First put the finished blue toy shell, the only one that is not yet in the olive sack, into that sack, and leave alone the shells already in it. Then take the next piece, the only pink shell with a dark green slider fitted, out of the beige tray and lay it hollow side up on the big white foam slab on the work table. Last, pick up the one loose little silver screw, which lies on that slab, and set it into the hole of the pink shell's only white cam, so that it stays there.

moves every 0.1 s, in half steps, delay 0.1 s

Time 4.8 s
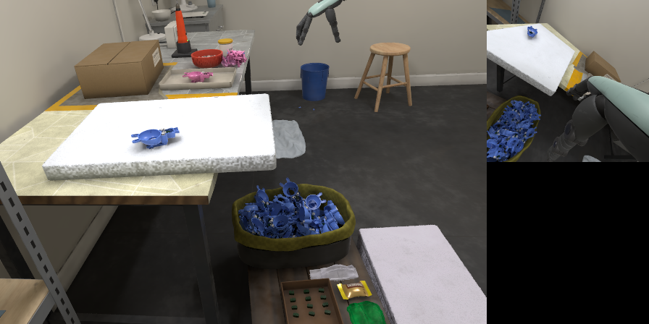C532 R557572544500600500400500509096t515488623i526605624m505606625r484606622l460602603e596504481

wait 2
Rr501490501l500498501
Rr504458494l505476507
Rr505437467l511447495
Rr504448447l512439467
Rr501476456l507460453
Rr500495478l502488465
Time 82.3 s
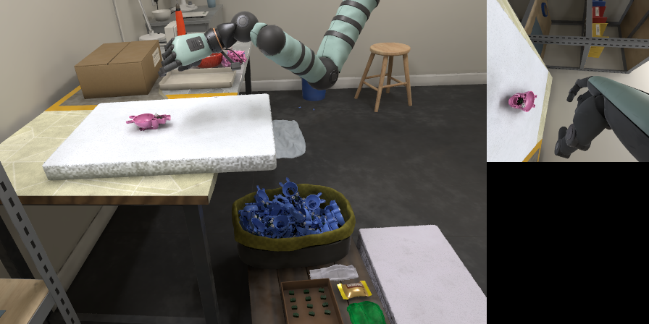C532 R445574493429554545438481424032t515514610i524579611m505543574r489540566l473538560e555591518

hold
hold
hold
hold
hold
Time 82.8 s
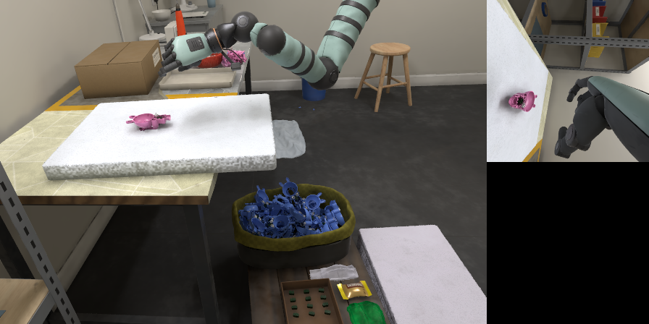C532 R445574493429554545438481424032t515514610i524579611m505543574r489540566l473538560e555591518

hold
hold
hold
hold
hold
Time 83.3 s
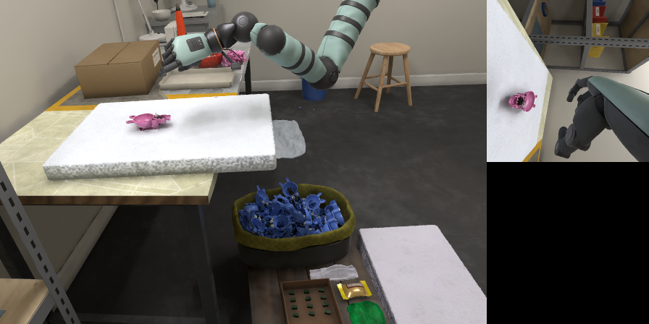C532 R445574493429554545438481424032t515514610i524579611m505543574r489540566l473538560e555591518

done
